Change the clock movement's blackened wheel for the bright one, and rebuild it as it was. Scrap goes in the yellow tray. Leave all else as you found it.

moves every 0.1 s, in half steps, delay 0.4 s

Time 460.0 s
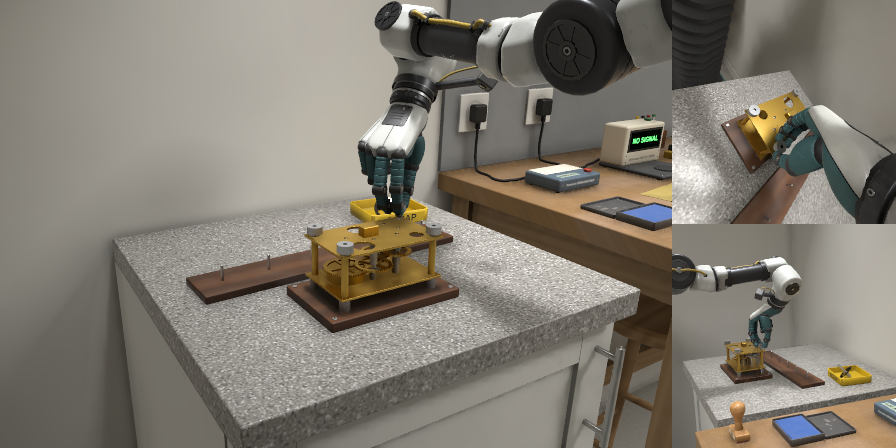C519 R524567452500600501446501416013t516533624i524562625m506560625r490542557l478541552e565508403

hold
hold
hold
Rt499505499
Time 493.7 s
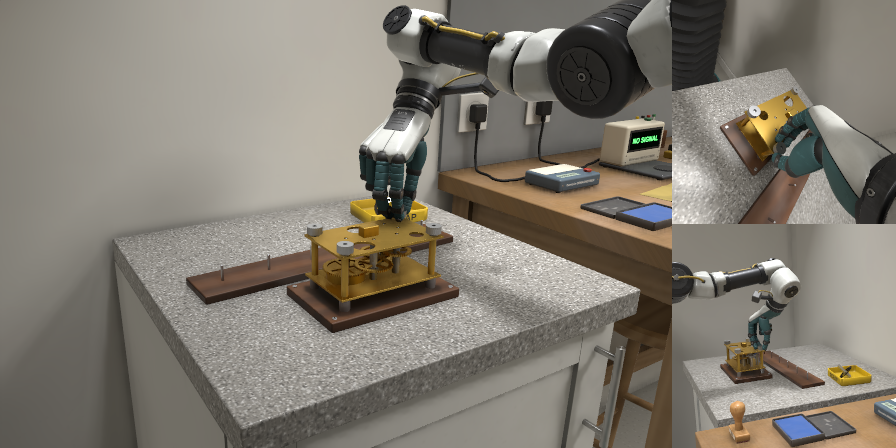C519 R524568451500600500441500419016t516529624i524560625m506560626r490540566l479539559e570514402

R502496496500590500500t501510497i499495498m499492497
R502496496500596500500r500500497
R502496496501600502500r500500497l501500497
R502496496501602502500i499495499
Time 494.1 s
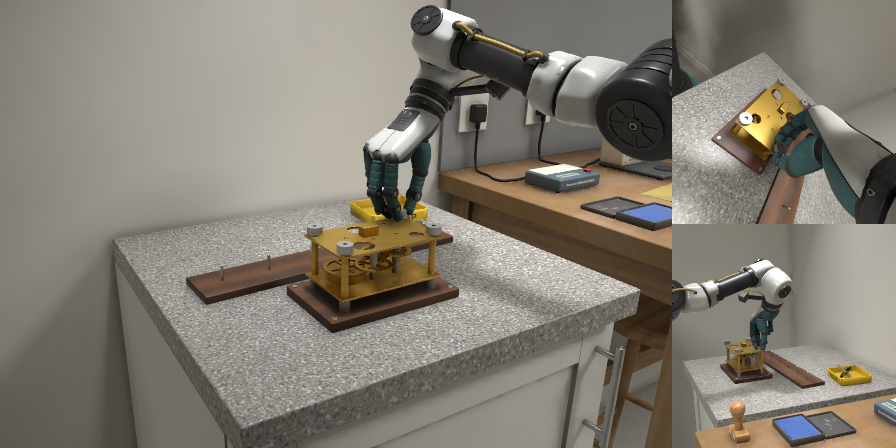C519 R524568451501600501414501450014t515533624i524560625m507561626r490540564l479539558e588526401

R502496496501602502500t500507498r500500497
R502496496501606502500r500501497l500500498
R502496496501614502500
R502496496501620502500
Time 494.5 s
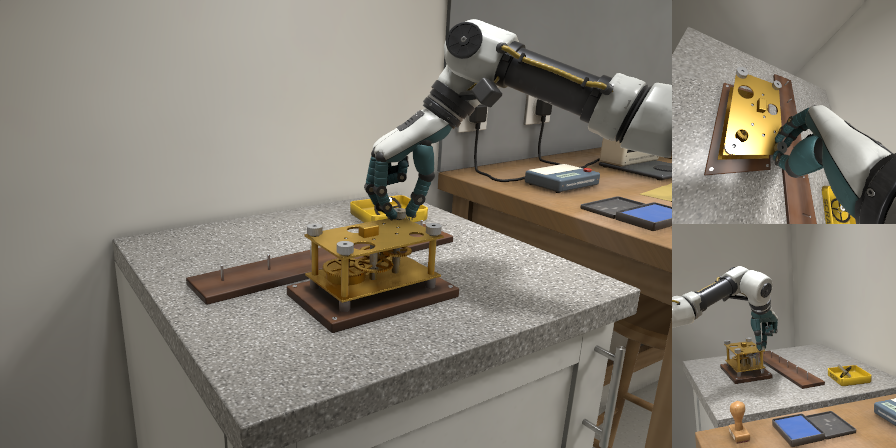C519 R524568451501600500401501511013t516534623i524560625m506561626r490540561l480539555e605533396

R502496496500626500500i499494498r500501498l500501499
R502496496502632499500
R502496496500634497500
R504496495500634497500
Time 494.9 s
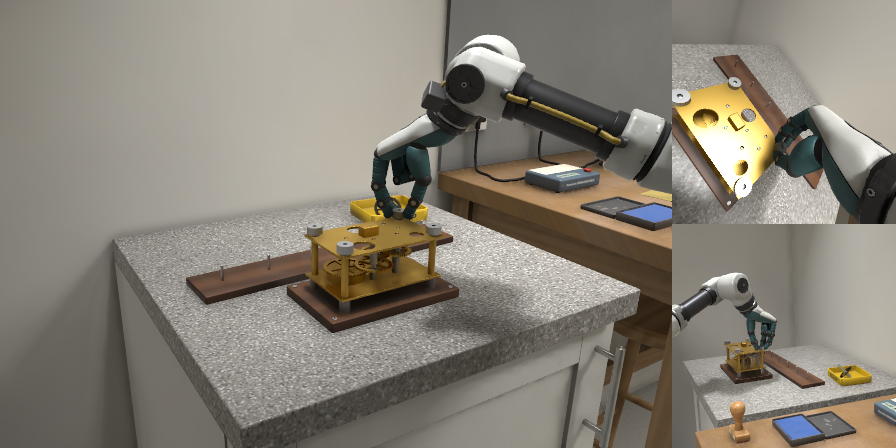C519 R524568451500600499432501573013t516534623i524561625m506561626r490541558l479539553e602543386

R504496495500632497500r499501499l500501499
R504496495500628497500
R502496493500604497500
R502494493500576497500
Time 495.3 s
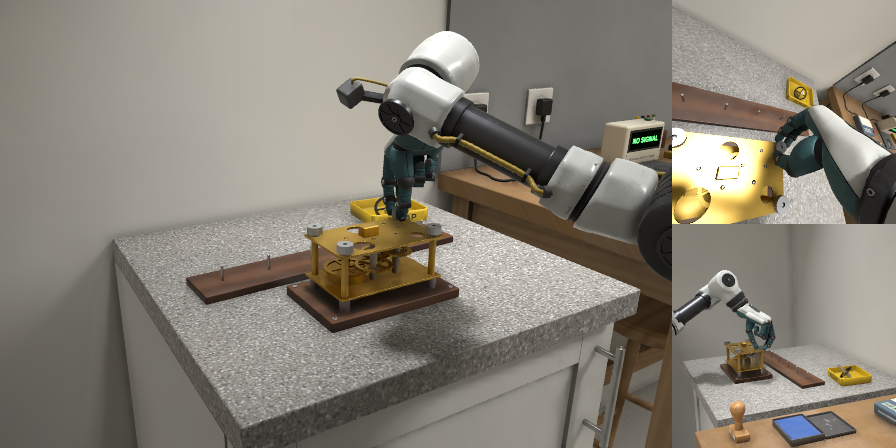C519 R524568451499600499510502599012t516533623i524560625m506560626r490541557l479540552e579547376

R504496495502540499500
R504496495502516499500
hold
hold
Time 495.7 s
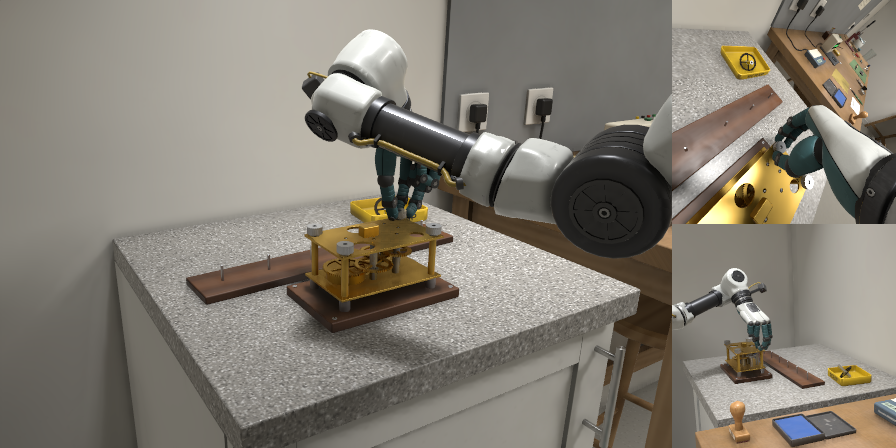C519 R524568451499600499571501570012t516533624i524560625m506559625r490542556l478541551e561538377

R501496494500476500500t498508498m500497498r500501500l500501500
R501496494500450500500t499504499i499498499m500499499
R504496495500414500500t500499500i500501500m500501500r500499500l500499500
R502496496500388500500t500497500i500502500m500502500r500499500l500499500
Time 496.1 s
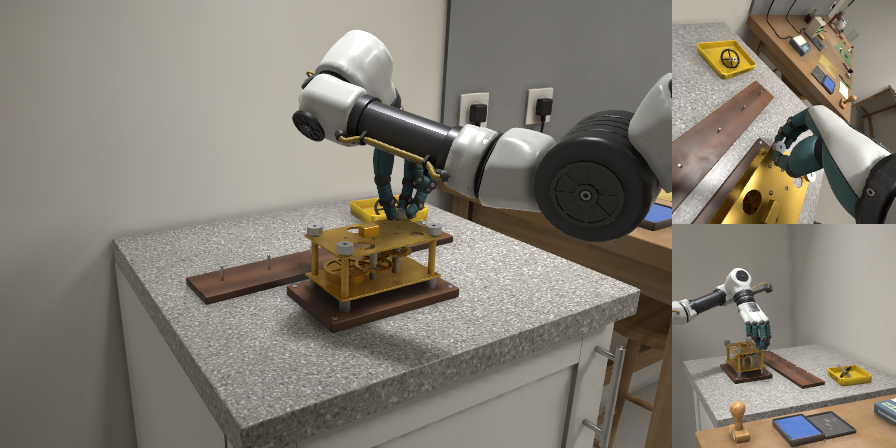C519 R524568451500600500576500565012t516532624i524560625m506558625r490542556l478541551e560537377

R503496498500370500500t500496500i500502500m500503500
R500496497500366500500t500498500
R500496497501366502500t500501500
R499496498501368502500t500501500
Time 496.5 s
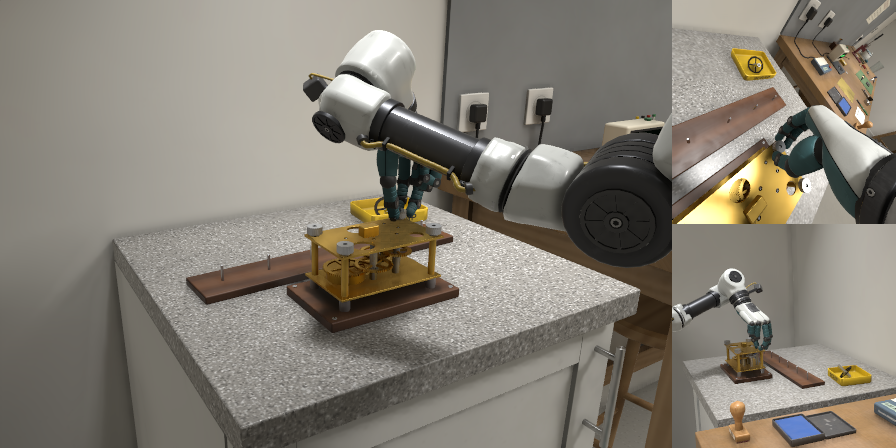C519 R525568451500600499538501592015t516531624i525563626m506559625r490542556l478541551e571544375

R500496497500370503500i500499499
R499494496500376503500i500498499
R499494496500384503500
R498494497500390503500
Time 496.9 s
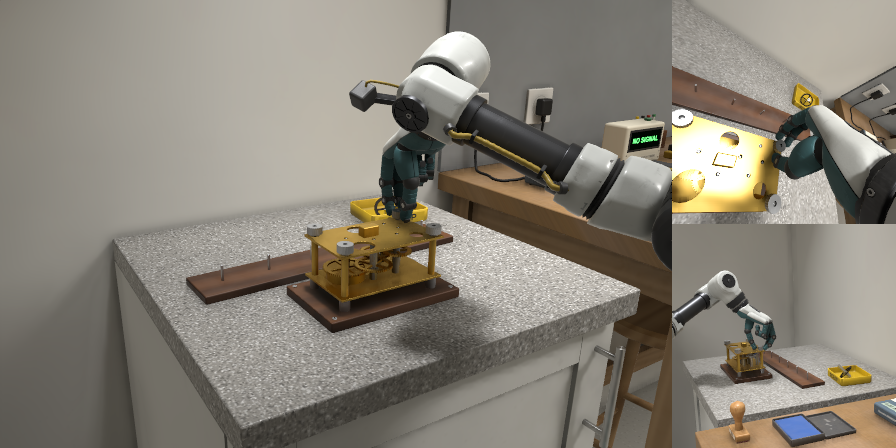C519 R525568451501600499454501589019t516530624i525565626m505562625r490542556l478541551e595546382

R499496498498396501500
R498494497498400501500i499499500m500498500
R500494497498398501500
R500494497500402503500
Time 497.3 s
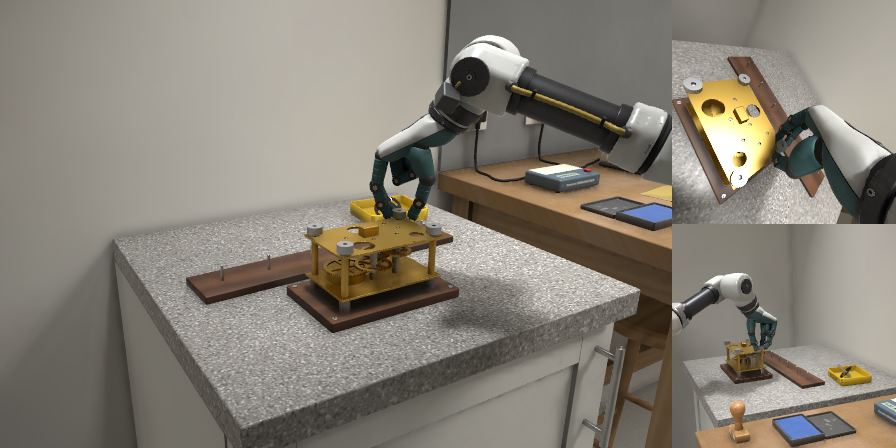C519 R525568451501600500403501523019t516530624i525564625m505563625r490542556l478541551e606536394

R500496497500408503500i500501500
R500496497501414502500
R499496496500422500500t499503501i500496501m501499500r500499510l501498509
R499496496502434499500i500496501m501500500
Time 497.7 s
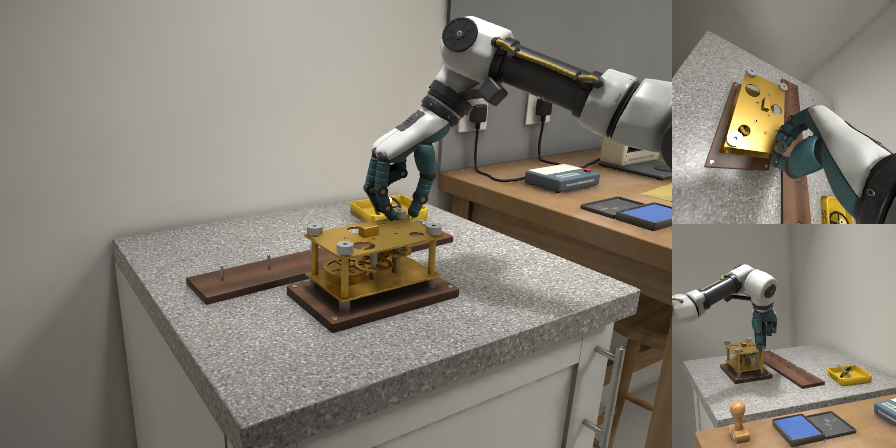C519 R525568451501600500406501467018t516530624i524563625m505563626r490542556l478541551e594529400

R501496494502450499500t499503501i500495500l501499507
R504496495502480499500t499499500i500493500
R504496495502514499500t500506498i499496499m500497499
R505496496502542499500t500513496i499495498m500494498r500500497l501501498
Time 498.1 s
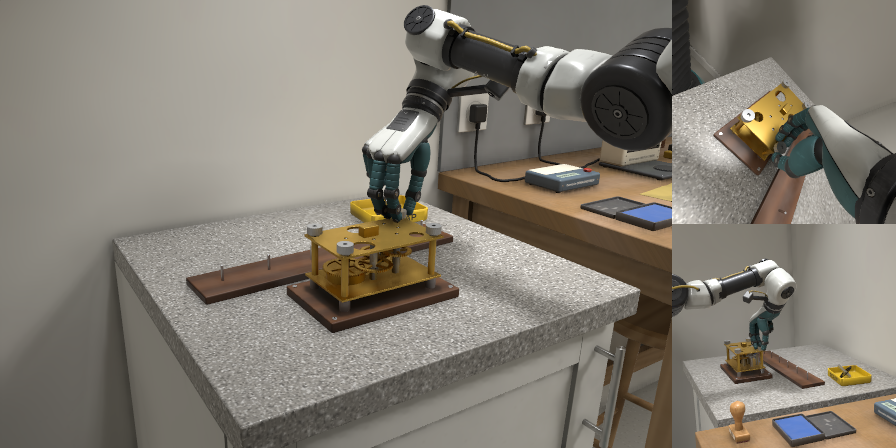C519 R524568451500600500434500425016t516531625i524561626m506562626r490540564l478539558e574518402

R506496498500562500500t501519494i498493497m500492497
R505496496500576500500i498492497r500500497l501500497
R502496496500584500500t503516495i498491497m499492497r500500497l501500497
R501496494501592502500m499491496
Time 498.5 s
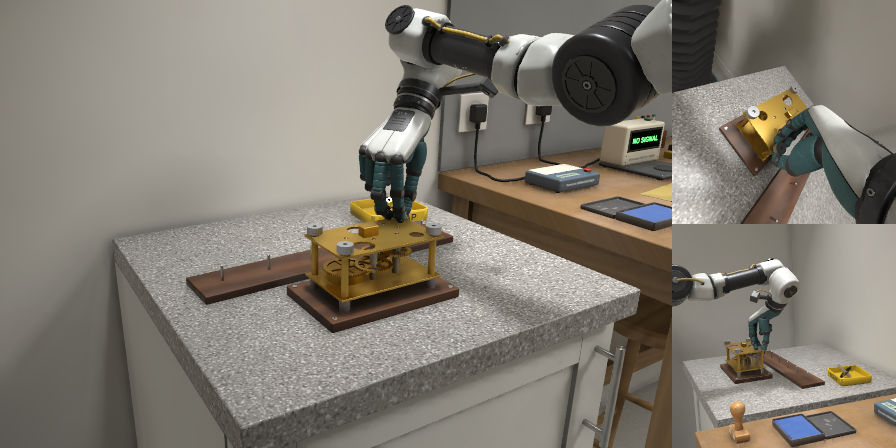C519 R524568451501600501434501425013t515532624i524559626m506561625r490541565l479539559e575518402

R502496496501598502500r500500497l500500498
R502496496501600502500r500500497l500500498
R502496496500602500500
R502496496500604500500t504515495r500501497l500501498
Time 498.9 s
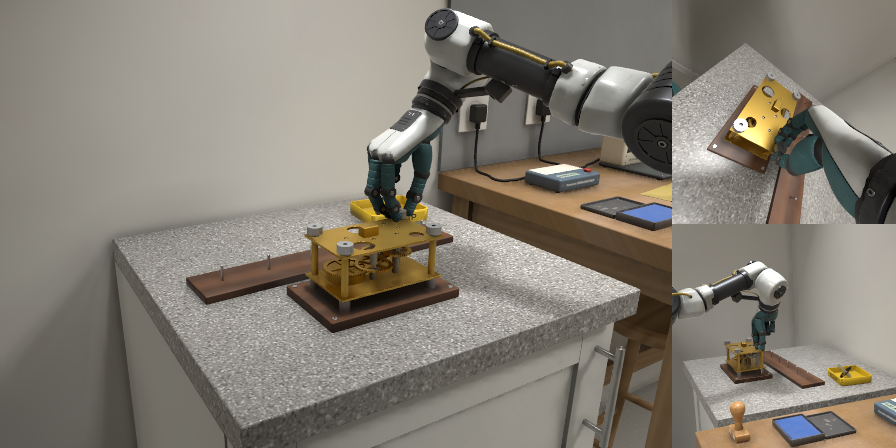C519 R524568451501600500405501469012t514533624i524559626m506561625r490541561l479539556e595529399

R502496496501608502500
R502496496503614500500
R502496496502622499500r500501499l500501499
R502496496502628499500
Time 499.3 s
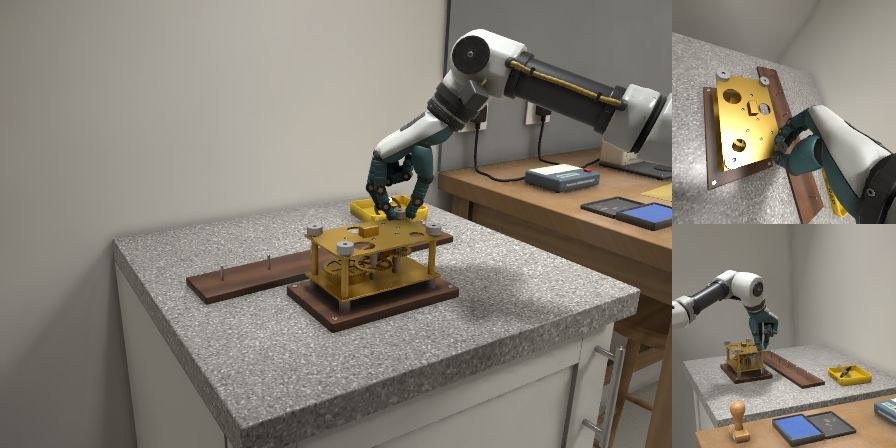C519 R524568451501600499406501533012t514534624i524559626m506561625r490541558l479540553e606536394

R503496498500632497500
R504496499500634497500m500489496r499501499l500501499
R506496498500634497500
R506496498500632497500
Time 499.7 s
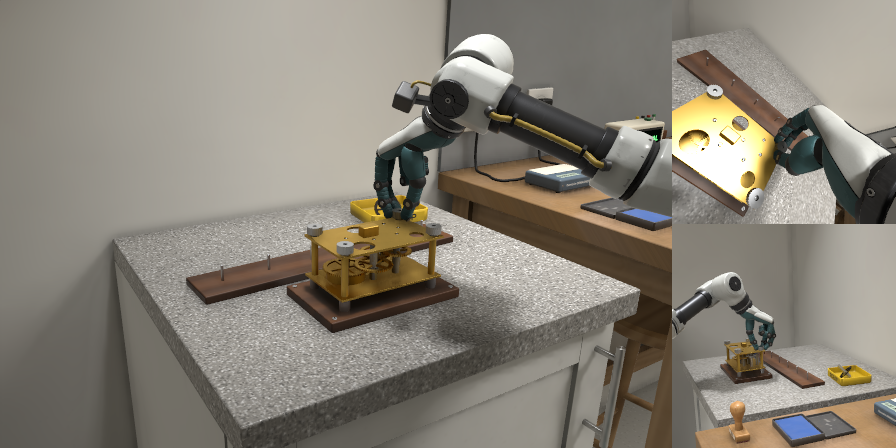C519 R524568451499600499456501590011t515535624i525559626m506562626r490542557l478541552e594546381

R504496495500618497500
R504494495499594496500t506515495i497490496m500491496
R501494494500560497500i497489496m500494497
hold
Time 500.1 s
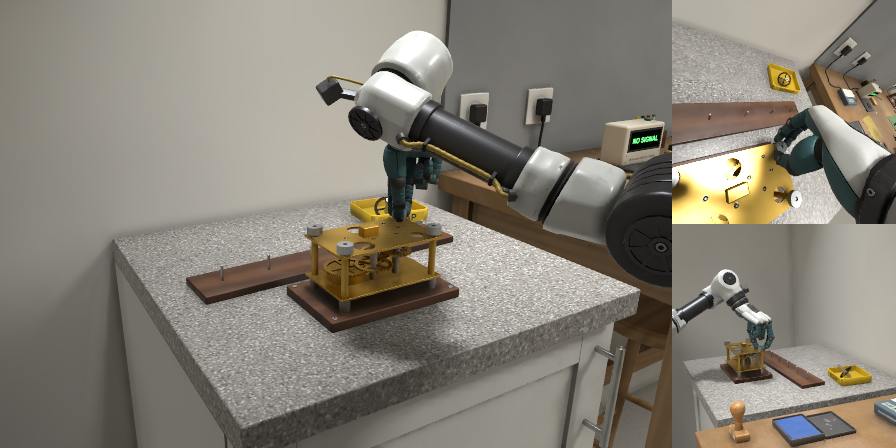C519 R524568451498600499539502592011t514534624i525559626m506561625r489543556l478542551e571544375

R500496497502508499500t508515495i497487495m500498499
hold
hold
hold
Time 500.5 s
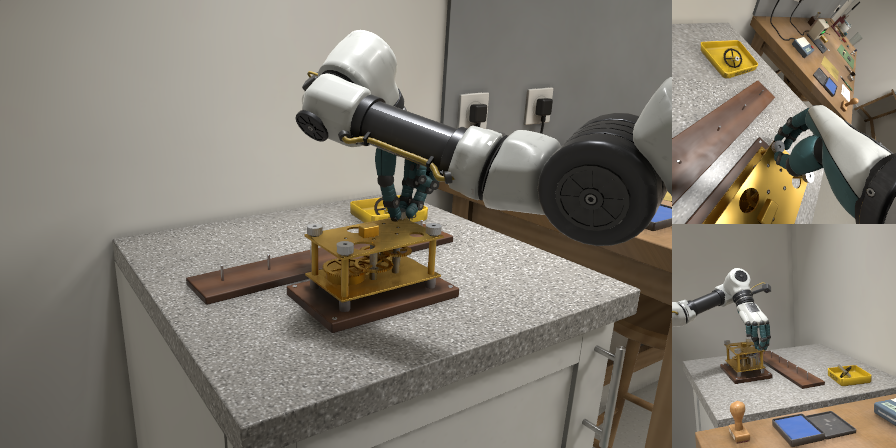C519 R525568451500600499576501565010t513534624i525561626m506556624r489543556l478542551e560537377

Rt509515495
R497496500
R497496502
Rt510516495
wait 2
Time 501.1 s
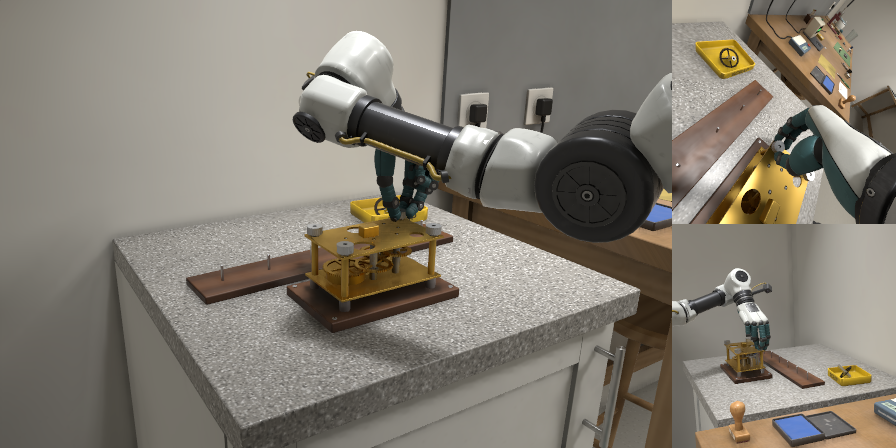C519 R524568451500600500576500565010t513534624i525561626m506556624r489543556l478542551e559537377

Rt505508498i498493498m500499500
Rt500501500i500500501m500500501
Rt500498500i500502500m500502500
Rt501496500i500504500m500504500
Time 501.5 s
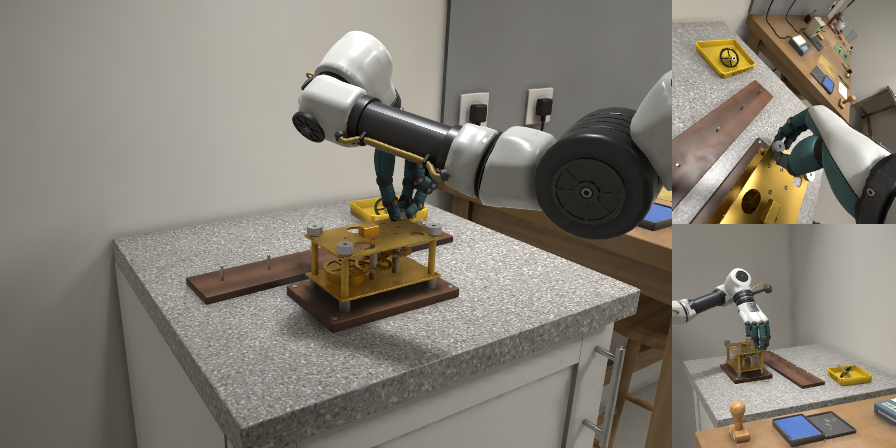C519 R524568451500600499576500565010t513534624i525560626m506557624r489543556l478542551e559536377

Rt502492500i500508499m500509500r500499502l500499501
R499496498t503492500i499507499m500510500r501497503l501498505
Rt502496500i499503499r500498506l500499503
Rt501500500m500503501r500499504l501498505
Rm500500501r500500503l501499504
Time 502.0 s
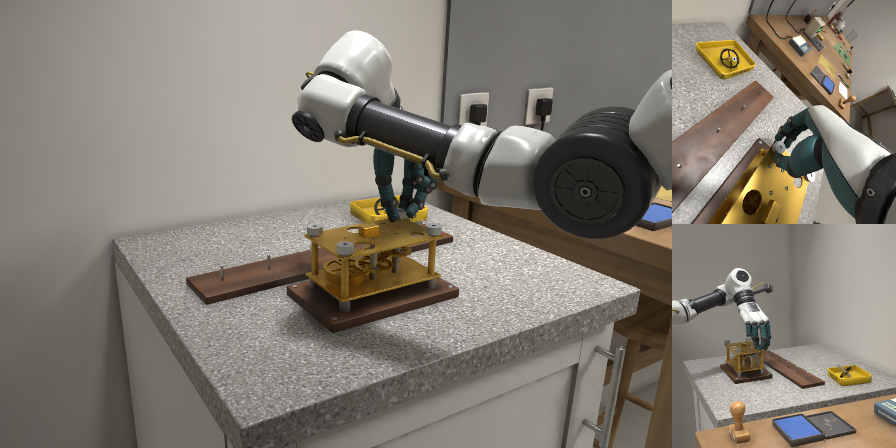C519 R524568451500600500576500565020t513529624i525565626m506562624r489542556l478542551e559536377

Rr500500502
Rr500500502
Rr500500502l500500502
Rr500500502
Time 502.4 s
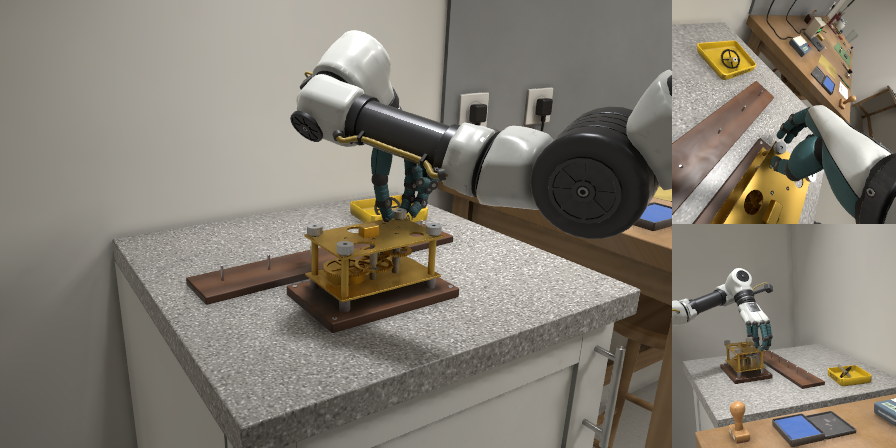C519 R524568451500600500576500565028t515525624i524568625m506568625r490540562l478539557e559536377

R500492497t500498500i500502500m500502500r500500502
R500470497500496500500
R501444494500486500500t500494500i500506500m500506500
R500428480503464498500t500483500i500517500m500517500
R500430460506444495500t500480500i500520500m500520500
R498444444510426493500
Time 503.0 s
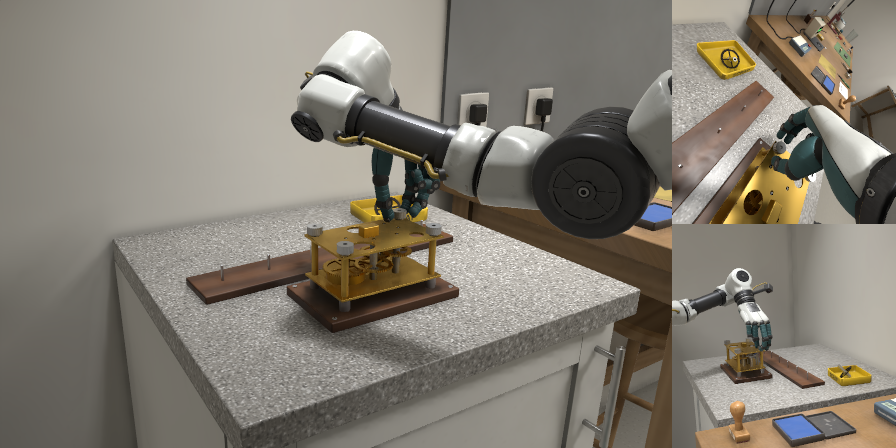C519 R524568451500600500576500565029t515525624i524569625m506569625r490540565l478539560e559536377

R498458437512420493500
R498468434514418495500
R498470434513418498500
R500470436514418499500
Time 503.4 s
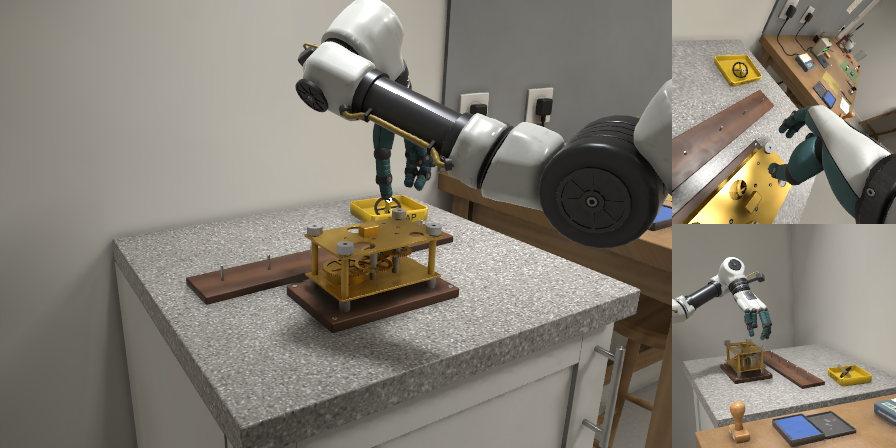C519 R524556447502600502557497582065t515508624i524587626m506587625r490540566l478539560e564542373

R502470436516416501500
R502470436514416502500
R502470439514418505500
R500472443512426506500
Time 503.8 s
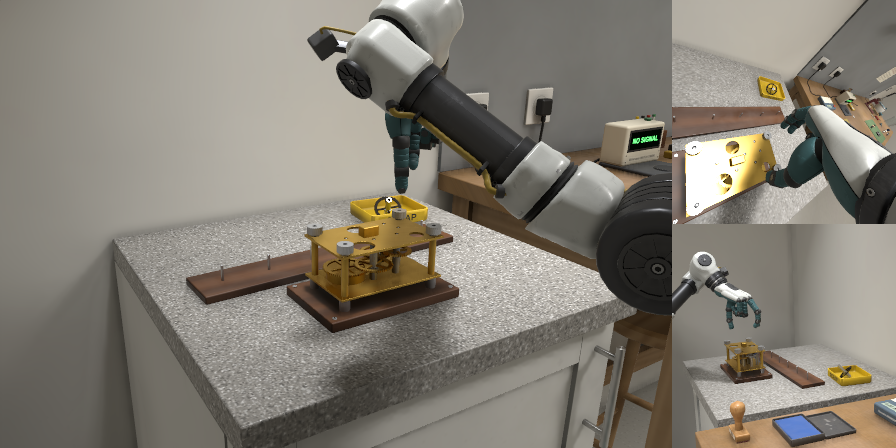C519 R523550436501599512506488599073t515503624i524591625m506590625r490540566l478539560e574552363

R500476450509438506500
R499484468504462505500
hold
hold
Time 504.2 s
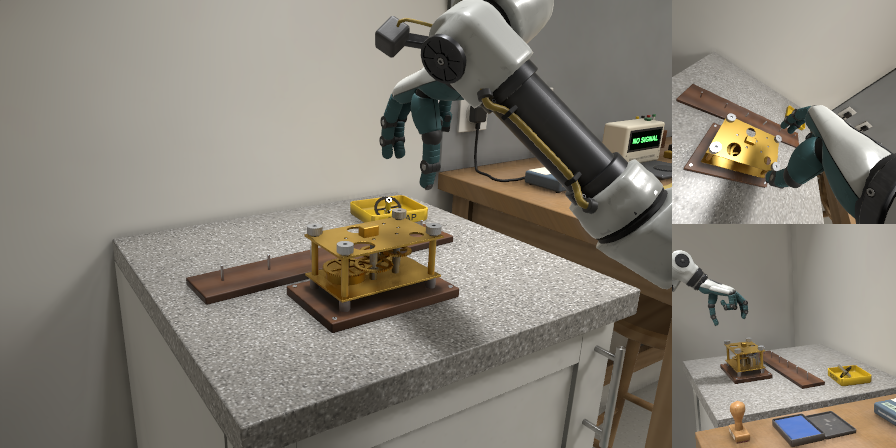C519 R523545424490598520455478586073t515503624i524591625m506590625r490540566l478539560e591556362

hold
hold
hold
R482510509496484495500t500507500i500494500m500494500
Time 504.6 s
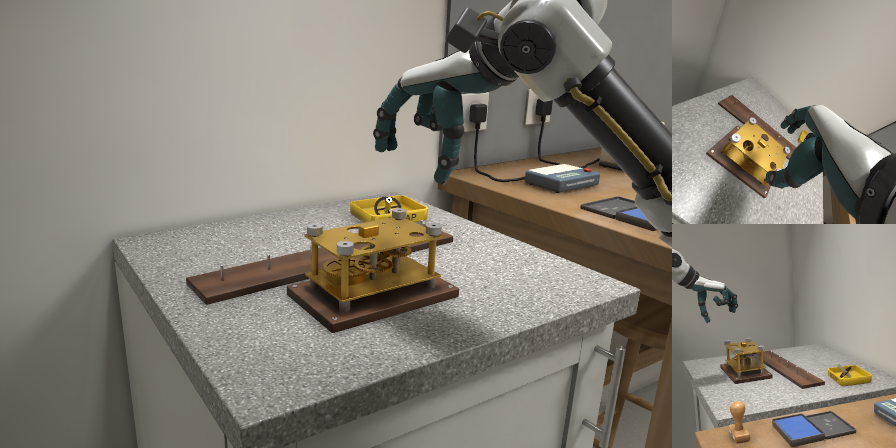C519 R524542419483597519437474573073t515503624i524591625m506590625r490540566l478539560e600555366

R461526521494466492500t500513500i500488500m500488500
R431544538489442486500t500512500i500488500m500488500
R414558549487428482500t500511500i500488500m500488500
R405560553487422480500t500510500i500488500m500488500
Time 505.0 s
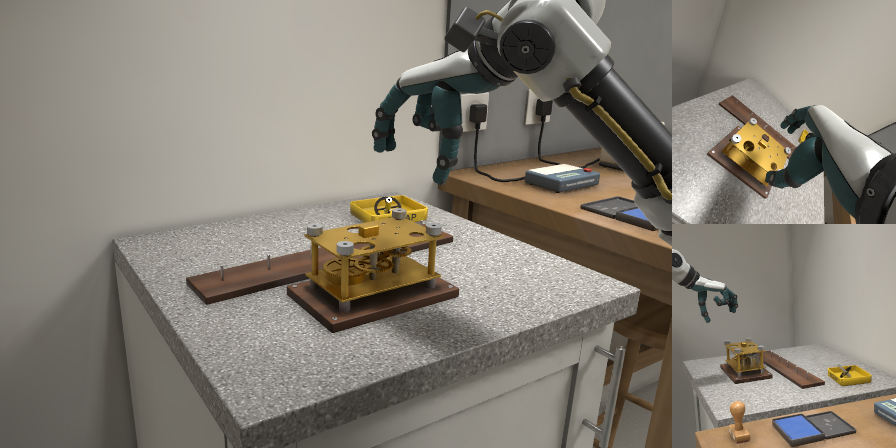C519 R523543419483597519437474573073t515503624i524591625m506590625r490540566l478539560e600555367

R407560549490424480500t500509500i500489500m500490500
R417550539494434482500t500508500i500495500m500495500
R433538527497444485500t500503500i500497500m500497500
R457522517500462490500t500499500m500499500
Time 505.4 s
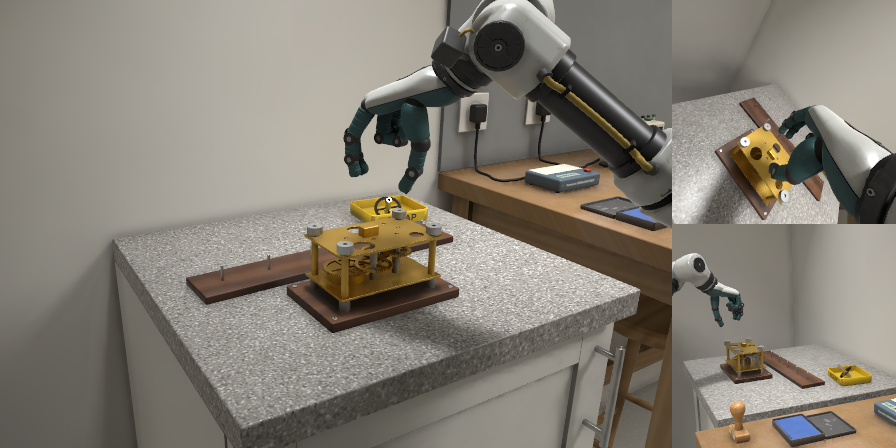C519 R511552426489599506412487545043t515518624i524575625m506575625r490540566l478539560e594547380

R480508507t501504499i500496499m500496499r500500499l501500499
Rt500501500i500499500m500499500r500500501l501500500
Rt501506499i500498499m500497499r500500499l500500499
Rt500499500i500502500m500502500r500500501l500499500
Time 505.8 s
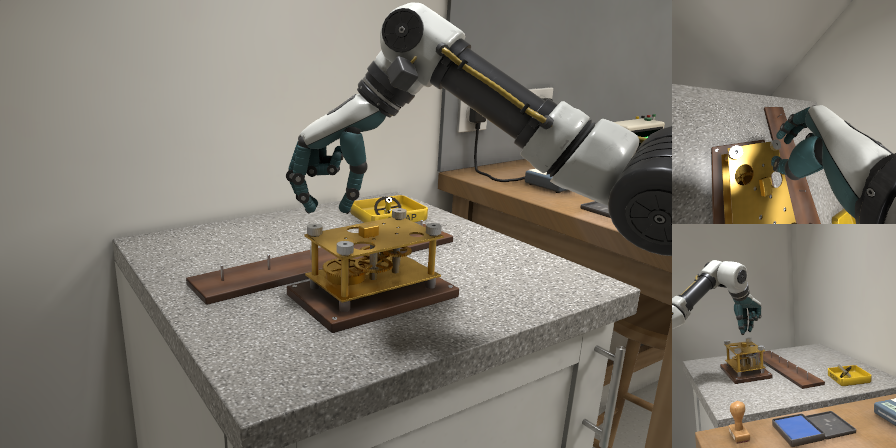C519 R496562434500600499400500506027t515526624i524567625m506567625r490540566l478539560e574539384

R499500496t500499500l500499500
R499510496i500502501l500500501
R499520496t500503501i500497501m500496501
R500524497l500501500
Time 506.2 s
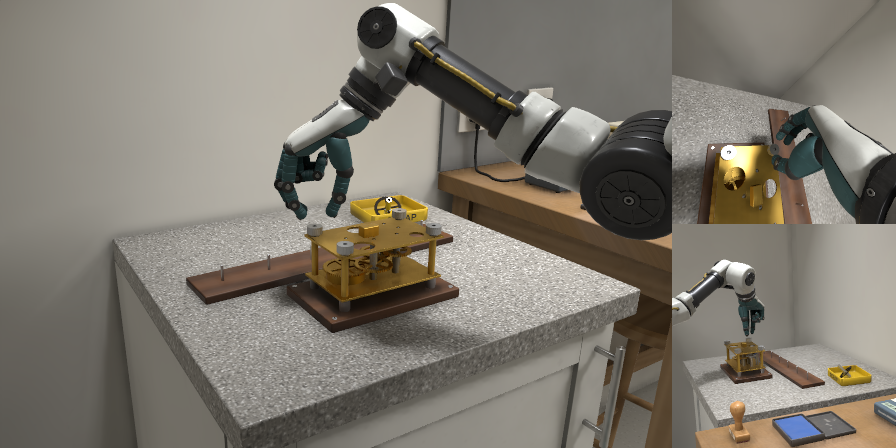C519 R495562434501600500400501502021t515529624i524565625m506565625r490540565l479539559e573539384

R500524497t500505500i500494500m500495500
R502514496t500506500i500494500m500494500
Rt500505500i500494500m500494500
R500498497501500502500t500501499i500498499m500499499
